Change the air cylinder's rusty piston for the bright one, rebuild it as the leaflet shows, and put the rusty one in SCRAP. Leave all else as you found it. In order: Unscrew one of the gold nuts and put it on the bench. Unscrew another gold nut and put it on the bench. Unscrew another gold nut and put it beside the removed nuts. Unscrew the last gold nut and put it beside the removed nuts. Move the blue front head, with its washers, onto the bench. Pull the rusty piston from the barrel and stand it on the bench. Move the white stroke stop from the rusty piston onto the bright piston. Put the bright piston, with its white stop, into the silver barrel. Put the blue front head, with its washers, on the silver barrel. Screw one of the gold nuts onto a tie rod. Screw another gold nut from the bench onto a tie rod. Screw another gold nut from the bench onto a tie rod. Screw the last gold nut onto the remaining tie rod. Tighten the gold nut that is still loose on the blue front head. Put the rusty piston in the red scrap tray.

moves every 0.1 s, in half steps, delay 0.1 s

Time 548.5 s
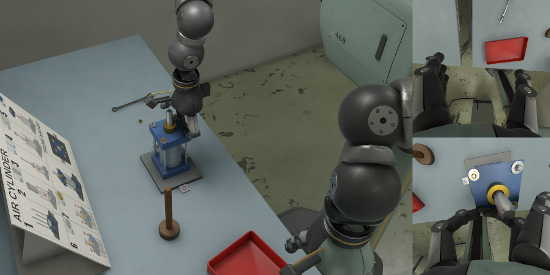C547 R493711457500600500460500592004t500489630i523599633m500510632r477598633e492607524 L548666333500600501452500588126t500576645i523426647m500426647r477426647e618585357

R501502504500506500500i500500499m500493496r500500499
R502500502500542500500t500503498i500499500m500493497r500498502
R502500502500582500500t500504498m500493497r500494505
R502500502500598500500i500501499m500492497r500494505
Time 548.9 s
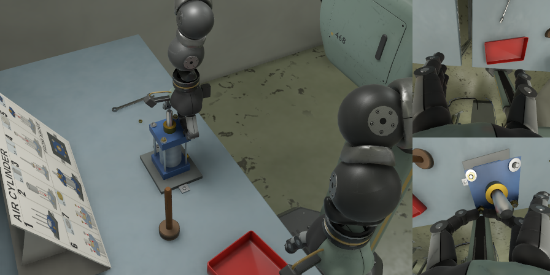C547 R493712457500600500472500596004t500488629i523595635m500510631r477599632e492608524 L548666333500600501452500588126t500576645i523426647m500426647r477426647e618585357

R502500502500602500500t500505497i500501499m500491496r500496503e494516499
R500500502500602500500
R500500502500602500500t500506496i500501499m500490494r500501499
R500500502500602500500t500507496i500501499m500489494r500501499
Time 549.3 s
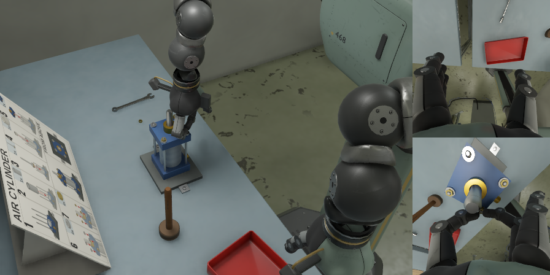C547 R493712457500600500546500589004t500488629i523592638m500510631r477592638e491611525 L548666333500600501452500588126t500576645i523426647m500426647r477426647e618584357

R500500502500594500500i500501499r500501499e496514497
R500500502500558500500t500508495i500501499m500488493r500501499
hold
R500500502500502500500i500502499m500487493r500502499
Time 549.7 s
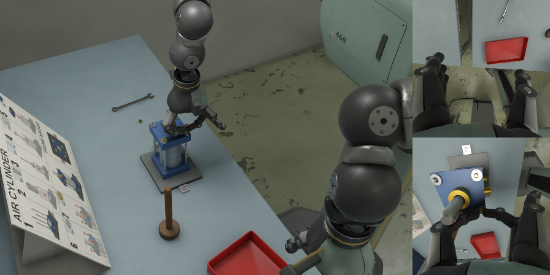C547 R493712457500600500590500543004t500488629i523588641m500510631r477588641e490614526 L548666333500600501452500588126t500576645i523426647m500426647r477426647e618584357

hold
Rt500506496i500502499m500490494r500502499
R499500504500498500500t500502499i500499500m500496499r500499500
R499500504500488500500t500499500m500501500
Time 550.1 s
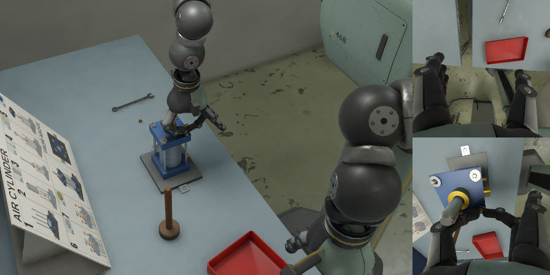C547 R493712457500600500591500542004t500488629i523589640m500510631r477588640e490614526 L548666333500600501452500588126t500576645i523426647m500426647r477426647e618584357

R499500504500450500500i500499501
R500500502500412500500t500498500m500501500
R502500502500394500500t500498500m500501500r500502499e506482493
R502500502498392500500m500501500
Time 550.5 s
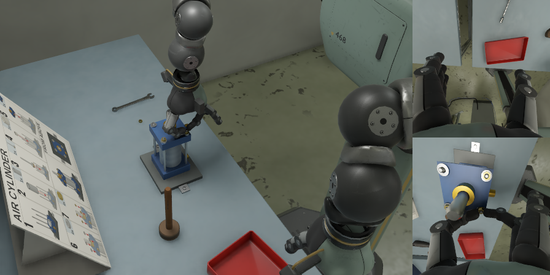C547 R493712457500600500570500572006t500487629i523587641m500511631r477586641e490613525 L548666333500600501452500588126t500576645i523426647m500426647r477426647e618584357

R502498502498390500500i500501499
R502498502500390502500i500501499m500501500e506482491
R502498502500390502500i500507495r500504498
R502498502500400500500i500511492r500509493e508480489
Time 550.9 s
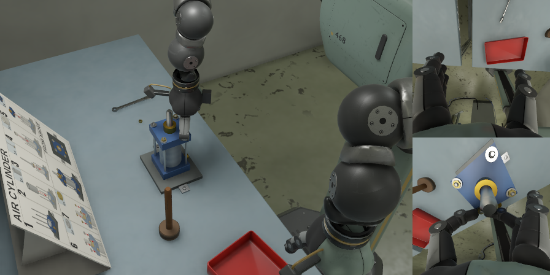C547 R493712457500600500494500600008t500486629i523587641m500512631r477588640e491609525 L548666333500600501452500588126t500576645i523426647m500426647r477426647e618584357

R502500502500438500500i500511491r500511492
R502500502500478500500i500509493r500509492
Ri500506495r500506495
Rr500504497
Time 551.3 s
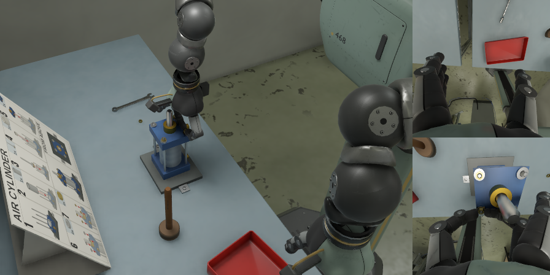C547 R493712457500600500448500585009t500486629i523599632m500512631r477598633e493606523 L548666333500600501452500588126t500576645i523426647m500426647r477426647e618584357

Rt500502500i500501499m500498499r500503498
Rt500505500m500494499
hold
Rt500500499m500499500
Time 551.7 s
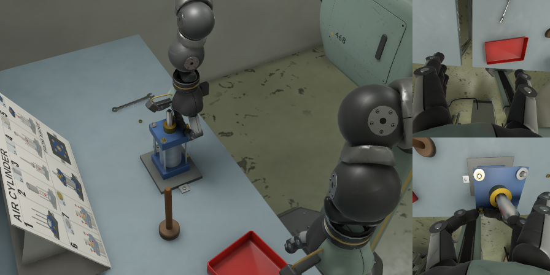C547 R493712457500600500448500585006t500487629i523600631m500511631r477603629e493606523 L548666333500600501452500588126t500576645i523426647m500426647r477426647e618584357

Rt500502497i500501499m500495496r500499501
Ri500499501r500497503
R502500502498506500500t500504498i500498502m500494497r500496503
R502498502498538500500i500498502r500496504
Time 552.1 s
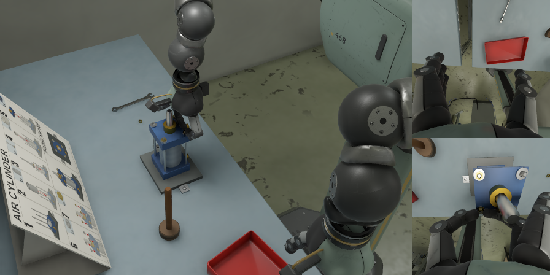C547 R493712457500600500449500586006t500487628i523599632m500510630r477601631e493606523 L548666333500600501452500588126t500576645i523426647m500426647r477426647e618584357

R502498502500570500500t500505498i500497502m500493497r500496503
R502498502500586500500i500496503m500492496r500494505
R502500502500588500500t500505497i500497502m500491495r500494505e494516499
R502500502500588500500
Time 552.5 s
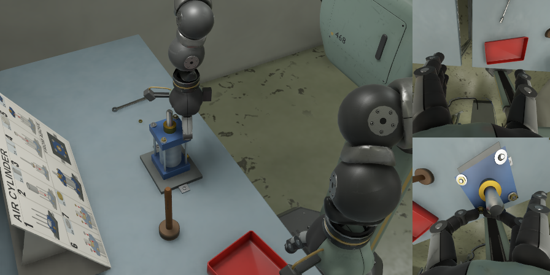C547 R493712457500600500499500600005t500487629i523593637m500511631r477595635e491609525 L548666333500600501452500588126t500576645i523426647m500426647r477426647e618584357

R502500502500588500500t500507496i500501500m500489494r500498501
R502500502500588498500
R502500502500586498500i500500499m500488493r500499501e496512499
R500500502500588500500t500508495i500497502m500487492
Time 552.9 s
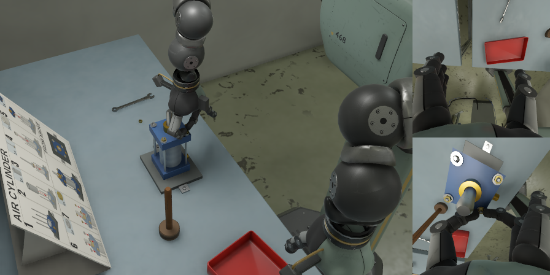C547 R493712457500600500561500579005t500487629i523592638m500511631r477589640e490613526 L548666333500600501452500588126t500576645i523426647m500426647r477426647e618584357

R500498502500580500500i500494504r500501499
R500498502500550500500i500493504
R500500502500518500500i500496503r500499501
Ri500497502r500496502
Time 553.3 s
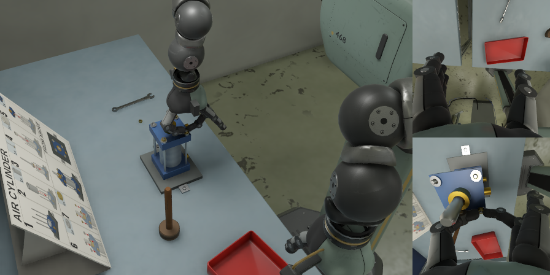C547 R493712457500600500591500542005t500488629i523585642m500511631r477589640e490615526 L548666333500600501452500588126t500576645i523426647m500426647r477426647e618584357

hold
Rt500506497i500501499m500490495r500499501
R500498502500496500500t500502499i500502499m500496498r500503499
R502498502500488500500t500499500i500502499m500501500r500503498
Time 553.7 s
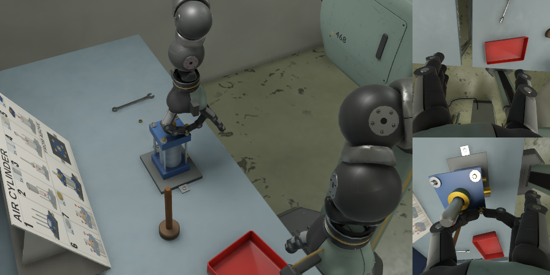C547 R493712457500600500591500542005t500488629i523584643m500511631r477587641e489615526 L548666333500600501452500588126t500576645i523426647m500426647r477426647e618584357

R502500502500456500500
R502500502500420500500t500498500r500502499e503488495
R502498502498404500500m500501500r500505497
R502498502498402502500t500499500r500504497e507480495
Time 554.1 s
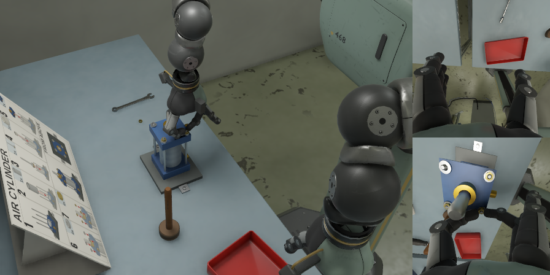C547 R493712457500600500566500575007t500487629i523586642m500512631r477586642e490614526 L548666333500600501452500588126t500576645i523426647m500426647r477426647e618584357

R502498502498402502500i500504497r500504497
R502498502500404500500i500506496r500506495
R502498502500404500500i500508495r500507495
R502500502500412500500i500509494r500508494
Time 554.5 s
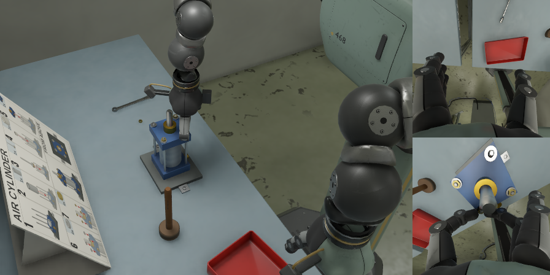C547 R493712457500600500497500600008t500486629i523590639m500512631r477592637e491610525 L548666333500600501452500588126t500576645i523426647m500426647r477426647e618584357

R501500504500444500500i500508493r500507494
Ri500507494r500506495
Ri500506495
R502498502500500500500r500503498
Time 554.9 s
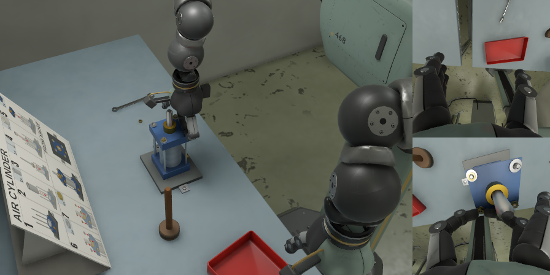C547 R493712457500600500464500593008t500486629i523599632m500512631r477600631e492608524 L548666333500600501452500588126t500576645i523426647m500426647r477426647e618584357

Ri500502498
Rt500502500m500498500
Rt500505500m500495500
Rm500495500r500501499
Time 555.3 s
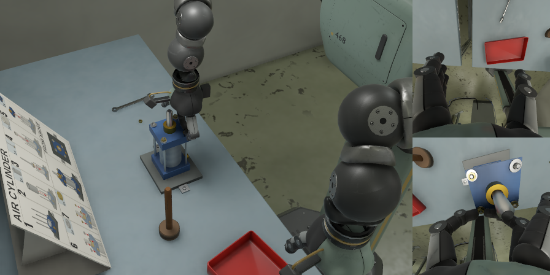C547 R493712457500600500464500593007t500487629i523602630m500511631r477602630e492608524 L548666333500600501452500588126t500576645i523426647m500426647r477426647e618584357

Rt500502500m500499500r500501499
Rt500502498i500499501m500495497
Ri500496504m500494496r500498501
R502500502500506500500t500503497i500495504m500493496r500497502
R502500502500542500500i500494505m500494497r500498502e498504500
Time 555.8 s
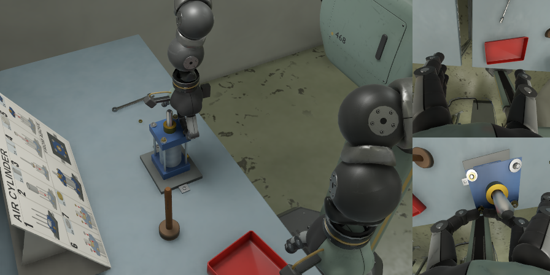C547 R493712457500600500464500593004t500488629i523601630m500510631r477600631e492608524 L548666333500600501452500588126t500576645i523426647m500426647r477426647e618584357

R502500502500578500500t500504498r500499500
R502500502500594500500i500495504m500493497
R502500502500598500500t500505497i500495503m500492496r500499500
R502500502500598500500e496514501
